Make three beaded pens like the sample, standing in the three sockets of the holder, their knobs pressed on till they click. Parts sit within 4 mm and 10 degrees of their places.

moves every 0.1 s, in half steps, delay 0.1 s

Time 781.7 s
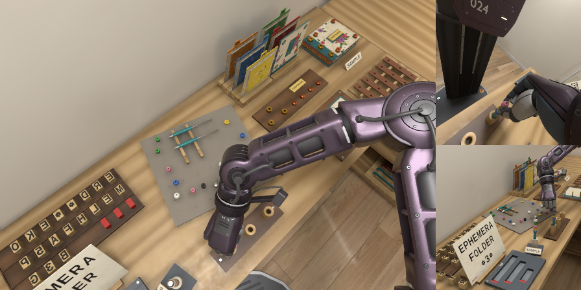C564 R511655266519598490454500411003t513528605i513549606m506537557r492535551l482533546e569583301

hold
hold
Rt500504499i501496499
Rt500501500i500499500
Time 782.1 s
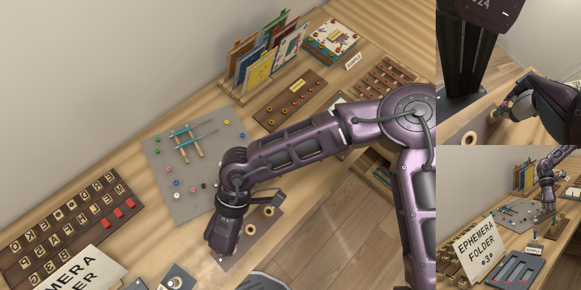C564 R511655266519598491454500411003t513527605i513549606m506537557r492535551l482533546e569583301

Rt500498500i500501500
Rt500496500i499503500
Rt500494500i499508500m500500501
Rt500493500i500508500m500500502r500500502l500500501
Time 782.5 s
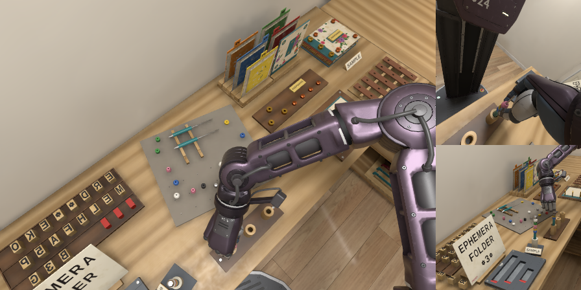C564 R511655266519598491454500411009t513524605i513553606m506537557r492535551l482533546e569583301

Rt500497500r500499503l501499502
Ri500502499m500500502
Rm500500502l500500501
Rr500500502l500500501
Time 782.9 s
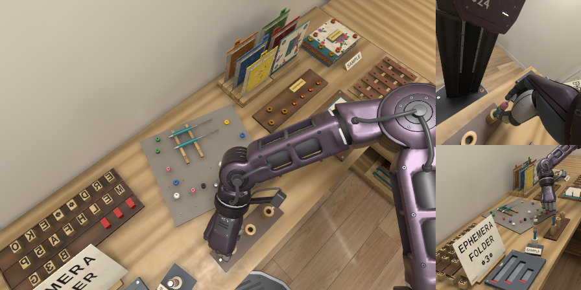C564 R511655266519598491454500411015t513520605i513558605m506537560r492534554l482532548e569583301

Rm500500502l500500501
R500498498l500500501
R494496501t499500500
R480492510
R467496529l500500501
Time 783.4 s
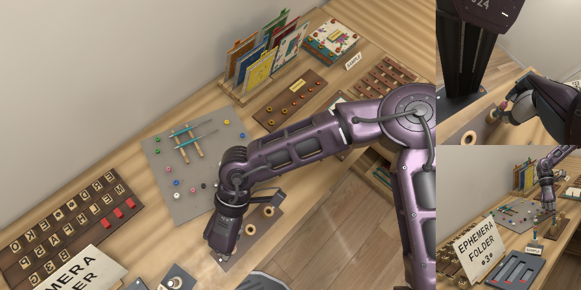C564 R510655268519598491454500411015t513520605i513558605m506537562r492534556l482532549e568583301

R464512558500494500500
R471530583500490500500
R481546595500486500500
R490558598502484500500
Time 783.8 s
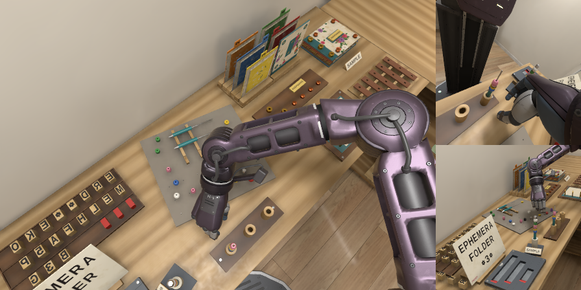C564 R504660283519598491460500409015t512520605i513559605m506537562r492534556l482532550e562591302

R496566588502482500500
R498570574502484500500
R499562547502490500500
R501548524502494500500
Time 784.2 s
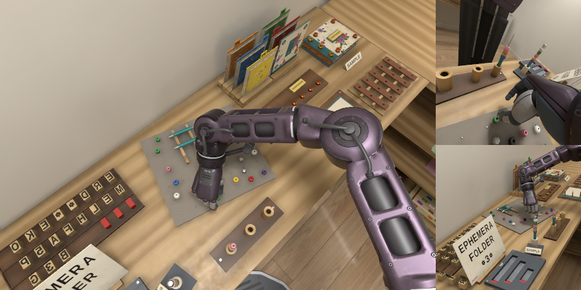C564 R503673298520598493469499405015t512520605i513559605m506537562r492534556l482532550e555603302

R501526508
hold
hold
hold
R498512498
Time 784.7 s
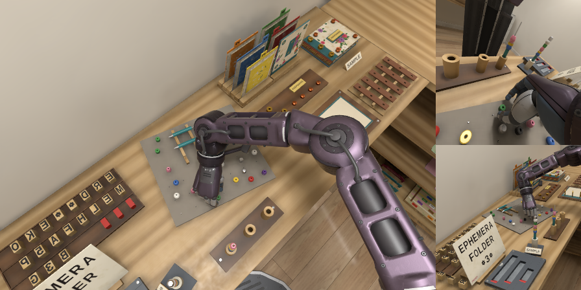C564 R504676299520598494470500405015t512520605i513559605m506537562r492534556l482532550e553606301

R498522498
R499520496
hold
hold
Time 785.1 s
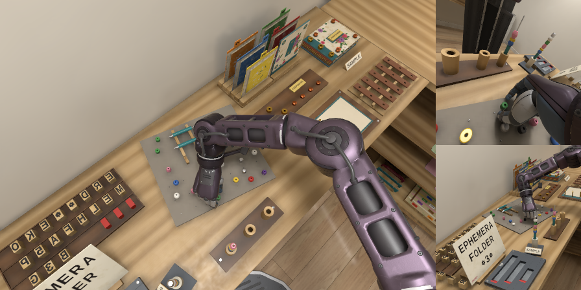C564 R504679299520598494470500405015t512520605i513559605m506537562r492534556l482532550e553608301

hold
hold
R498500498t500506500i500489501
hold
Rt500506500i500493500
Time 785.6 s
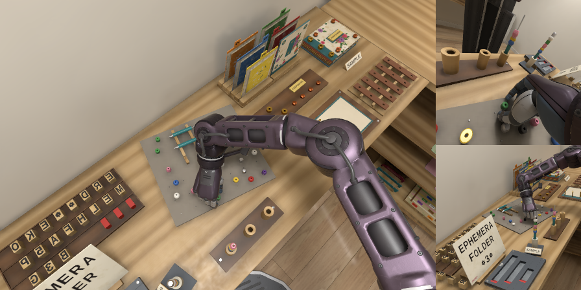C564 R504679299520598494470500405011t512522605i512555606m506537562r492534556l482532550e553608301

Rt500506500i501495499
Rt501502499i501496498
Rt500505498i501492498m500500499r500500498l500501498
R499486496m500500497l501500498
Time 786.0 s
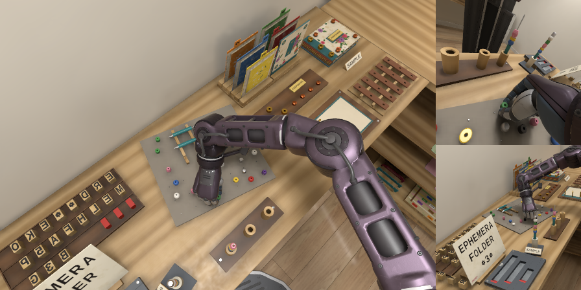C564 R504680299520598494470500405004t513526605i513548606m506537562r492534556l482532550e553608301

R499462492r500500497l501500498
R498432478m500500497l500500498
R499410451t501505499r499500498
R498396427r499501498
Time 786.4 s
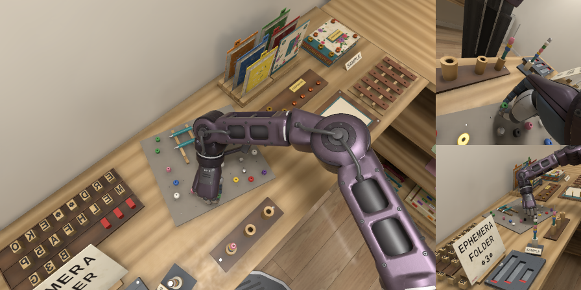C564 R503671296520598494470500405004t512526604i513547606m506537559r492534553l482533547e556600302

R499394411e528412495
R502398404
R508406403
R518426413498500500500
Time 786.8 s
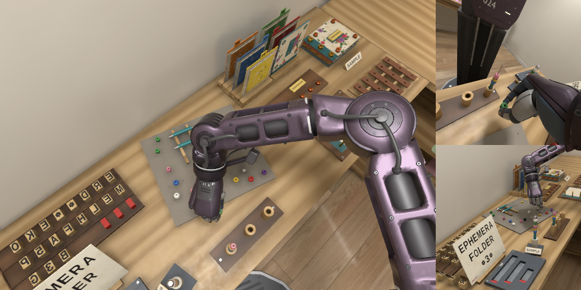C564 R504650279520598495470501405004t513526605i513547606m506537558r491535551l482533547e561583300

R528454432
R527480458
R514494479
hold
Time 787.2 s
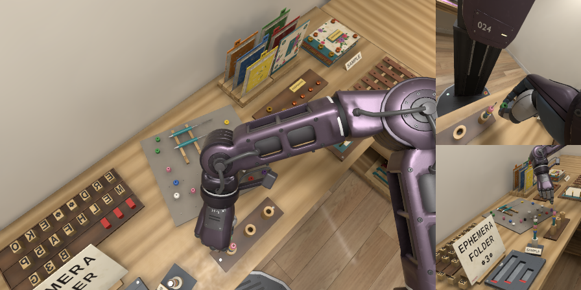C564 R509642267519598494470500405004t513526605i513547606m506537558r491535551l482533547e566577299

hold
hold
R507502493
R512502490
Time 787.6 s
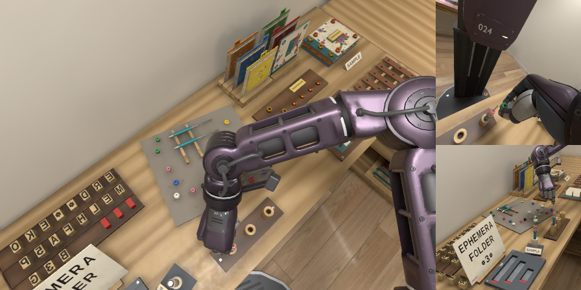C564 R509642267520598494470500405004t513526605i513547606m506537558r491535551l482533547e566577299

R510504490
R503506495
R500510498
R498514498
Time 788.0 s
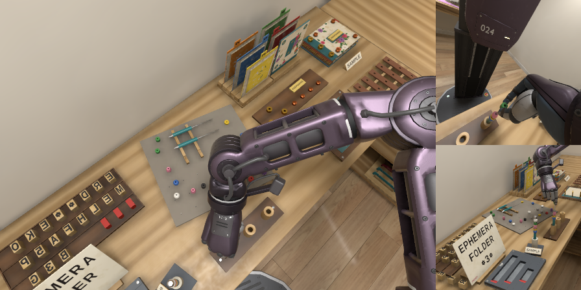C564 R511643266520598494470500405004t513526605i513547606m506537558r491535551l482533547e567578299

R498518498
R498520498
R500524498
R500526498
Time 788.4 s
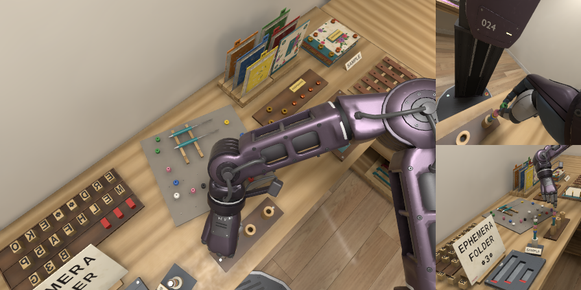C564 R511647266520598494470500405004t513526605i513547606m506537558r491535551l482533547e566580300

R499522496
R497516496
R498508498
hold
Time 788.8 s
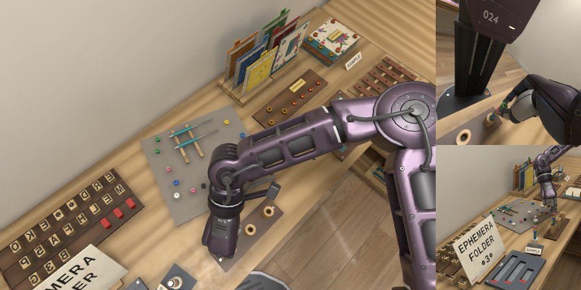C564 R511651266520598494470500405004t513526605i513547606m506537558r491535551l482533547e566582300

R500500498
hold
hold
Rt500502499i500497499
Rt499500500i500499500
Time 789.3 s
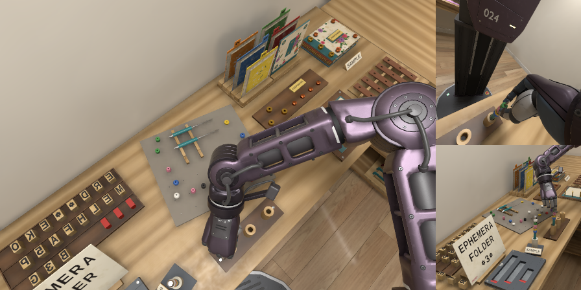C564 R511651266520598494470500405004t513526605i513547606m506537558r491535551l482533547e566582300

Rt500498500i500502500
Rt500496500i499504500
Rt500490500i499514499m500500501r500500501l500500501
Rt500492500i499512500m500500502r500499502
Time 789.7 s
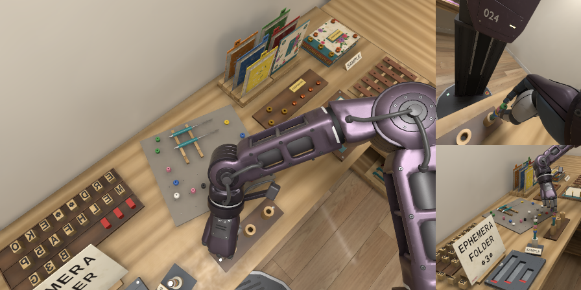C564 R511651266520598494470500405011t512521605i513552606m506537558r491535551l482533547e566582300

Rt501498500i500508500r500499503
Rt500501500i500502500m500500502l501500501
Rt500502500r500500502l501500501
Rm500500502l501500501
Rr500500501l500500502
R500496498
R488494502l500500501
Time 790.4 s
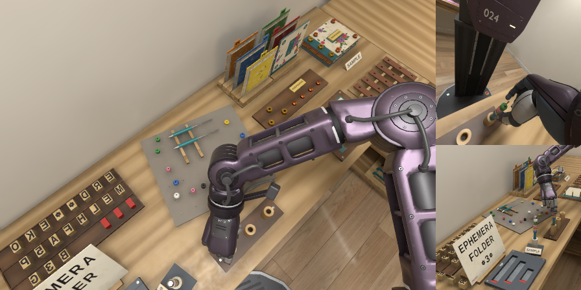C564 R511651266520598494470500405017t513519605i513560605m506537562r491534555l482533550e566582300

R467492510
R446500527500510500500
R434512547500528500500
R434526561502546500500
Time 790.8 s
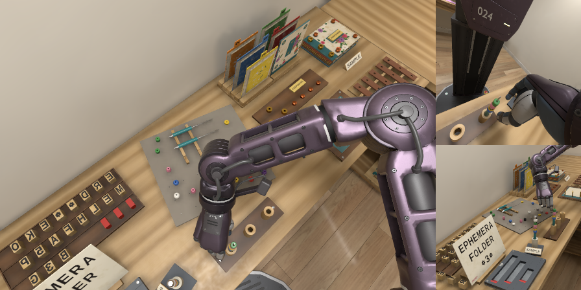C564 R503650270519598493466500406017t513519605i513560605m506537562r491534555l482533550e560584300

R439532563502554500500
R444536561502560500500
R446538561500562502500
R450540558502564502500
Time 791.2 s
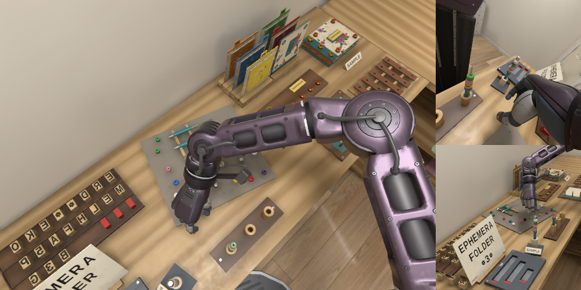C564 R491657282516598486434500425017t513519605i513560605m506537562r491534555l482533550e558589301

R452544558502564500500
R452548558502562500500
R454554556500558500500
R462556546502546502500
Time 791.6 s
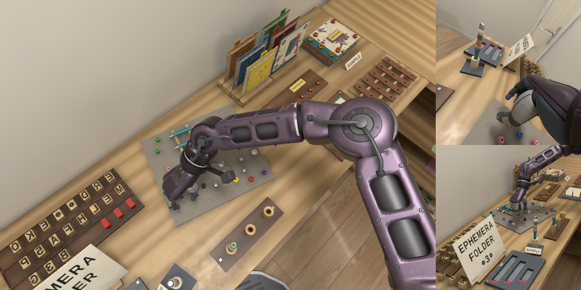C564 R482666294509598481409500459017t513519605i513560605m506537562r491534555l482533550e554595301

R471554532502532502500e488546500
R485540517502518502500e492538501
hold
R498504498
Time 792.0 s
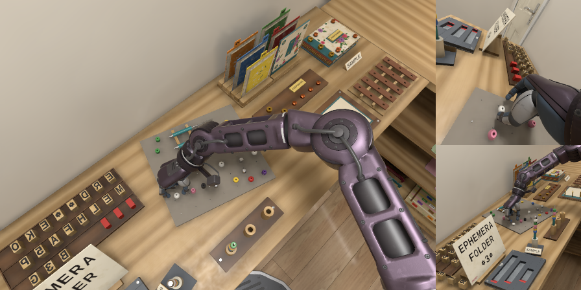C564 R477675301505598479402500478017t513519605i513560605m506537562r491534555l482533550e553601301

hold
hold
R500514498
R500526498
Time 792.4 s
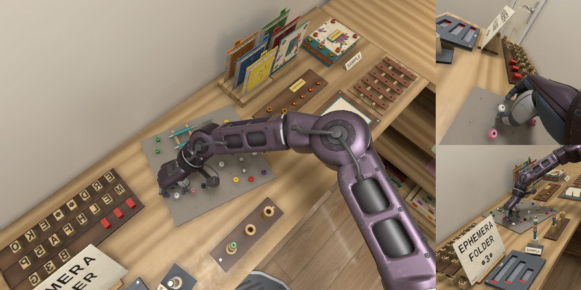C564 R476676301504598480402500478017t513519605i513560605m506537562r491534555l482533550e552602301

R500522498500500498500
hold
R500500498
hold
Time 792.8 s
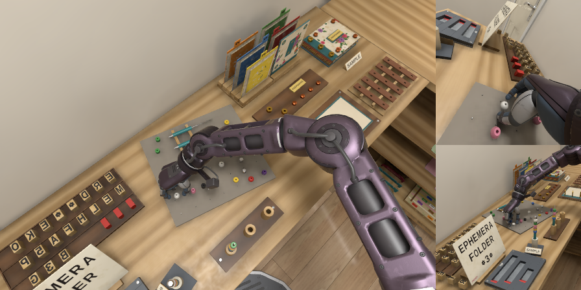C564 R476679300505598480402501478017t513519605i513560605m506537562r491534555l482533550e552604301

hold
Rt500512500i501488500
Rt500505499i500495499l500500499
Rt501506499i501493499m500500498r500500498l500500498
Rt500505499i500495499m500500497
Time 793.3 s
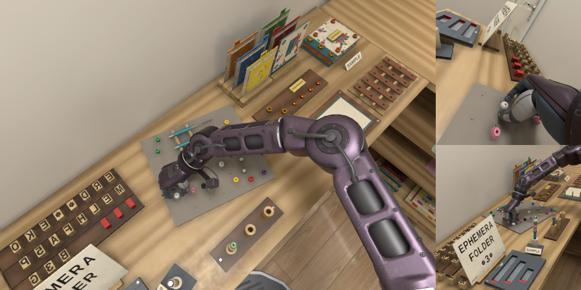C564 R476679301505598480402501478007t513525604i513553605m506537562r491534555l482533550e552604301

Rt500505499i500495499r500500497l501500498
Rt500498500i500501500m499500502r500500502l501500502
Rt500501499i500497499m499500502r500500501l501500501
Rm499500500r500501500l500501500
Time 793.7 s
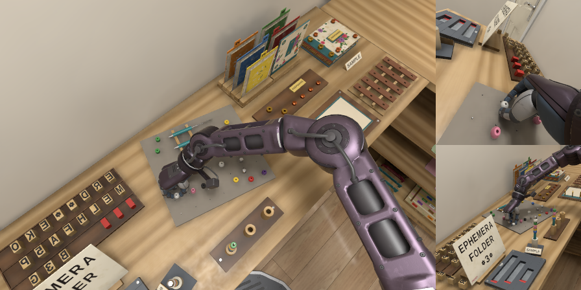C564 R477680301505598480402501478006t513526604i513552605m505537561r491533554l482533549e552604301

R499488496m500500497r500500498l500500498
R501468494t500503500r500500498l500500498
R512446486500494500500r500500498l500500498
R529428468500484500500m500500499
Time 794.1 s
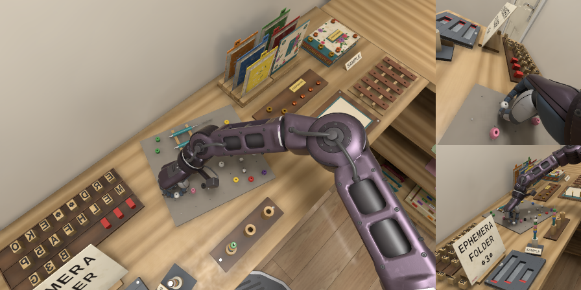C564 R477676300505598480402500478005t513526604i513551605m505537559r492534552l482533547e553600301

R542420453500472500500r500501499
R549424446500464500500t500504499i500497499m500500499
R552430441500460500500
R554434441498456500500
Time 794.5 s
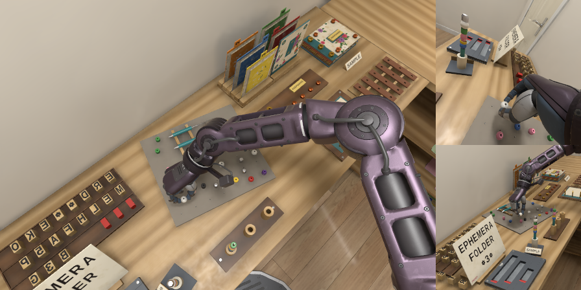C564 R485661291508598482409500459005t513527604i513551605m505537558r492535551l482533546e562588302

R556436439498454500500
R555438437498454498500
R557442436500458498500
R563448433500462498500
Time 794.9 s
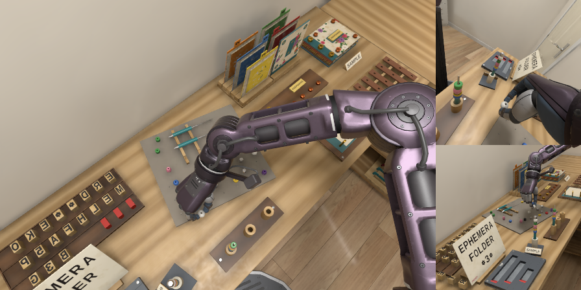C564 R497648279513598485425500434005t512527604i513551605m505537557r492535551l482533546e569581300

R560462440500468498500
R550480452498480498500
R531494468498490500500
R513500483
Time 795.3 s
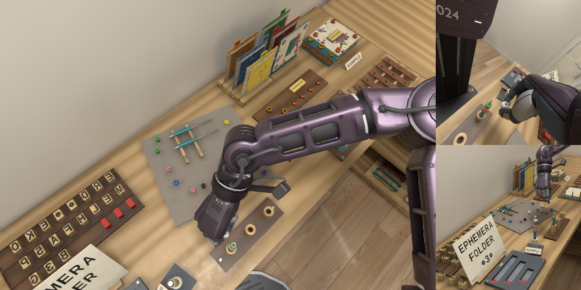C564 R508642269516598488439500421005t512527604i513551605m505537557r492535551l482533546e575577299

hold
hold
R507502493
R514502489
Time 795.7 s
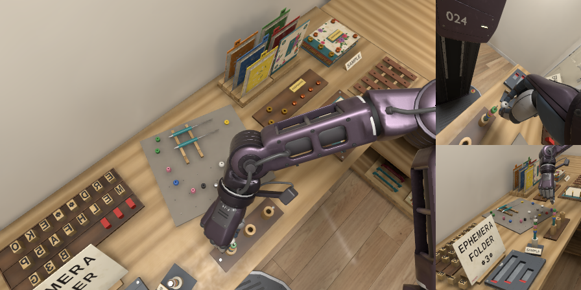C564 R509642268516598488439500421005t512527604i513551605m505537557r492535551l482533546e576577299

R512504490
R503506495
R497510496
R498514498
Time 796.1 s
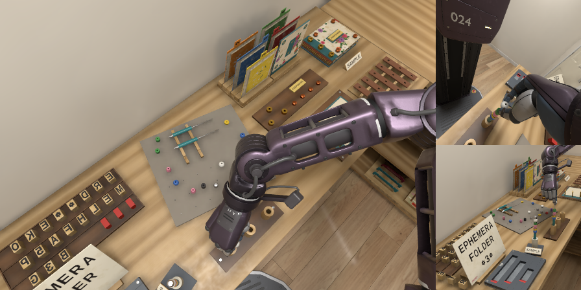C564 R511643267516598487439500421005t512527604i513551605m505537557r492535551l482533546e577577299

R500518498
R500518498
R499518496
R497516496
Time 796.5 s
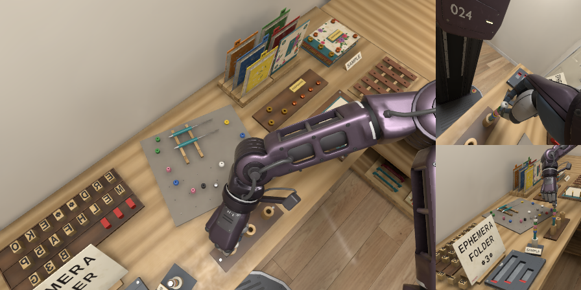C564 R511647266516598487439500421005t512527604i513551605m505537557r492535551l482533546e576579300

hold
hold
hold
R500500498t500503500i500498500
Rt500501500i500499500
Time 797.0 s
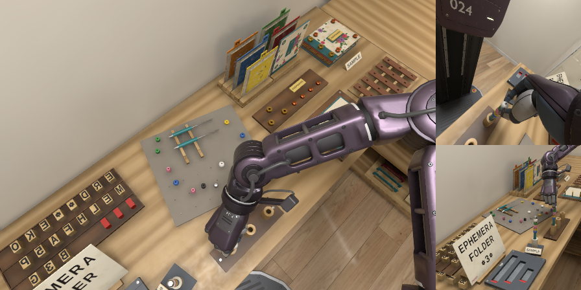C564 R511648266516598487439500421005t512527604i513551605m505537557r492535551l482533546e576579300

Rt500499500i500501500
Rt500497500i500503500
Rt500495500i500504500
Rt500496500
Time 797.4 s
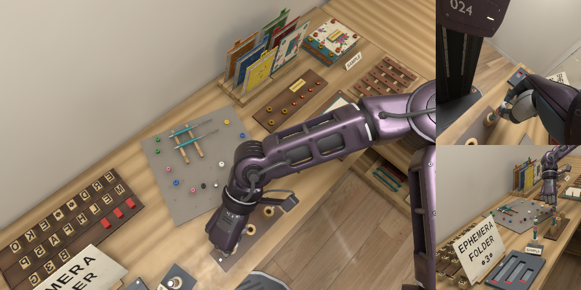C564 R511648266516598487439500421008t512525604i513553605m505537557r492535551l482533546e576579300

Ri499503500m500500502r500500502l500500501
Ri499503500l500499502
Ri500502500
Rt500499500m500500502r500500502l501499502
